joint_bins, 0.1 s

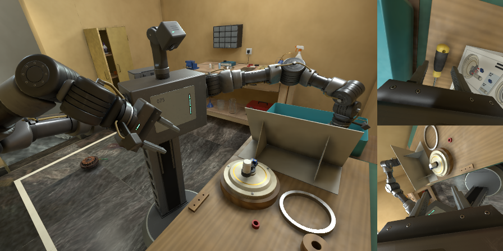R joints 117 58 -78 123 -59 42 4, 410 -180 375, 0 71 -71, 0 -71 -71, 56. L joints 106 50 -132 57 -70 25 -68, 554 600 71, 0 0 -100, 26 -97 0, 56. Torso joints 690. Base. Camera 787 -345 634, -75 46 -48, 56 83 -7

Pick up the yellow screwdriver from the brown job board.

128 128 128 128 128 128 128 130 124 128 129 128 131 127 129 130 128 128 128 128
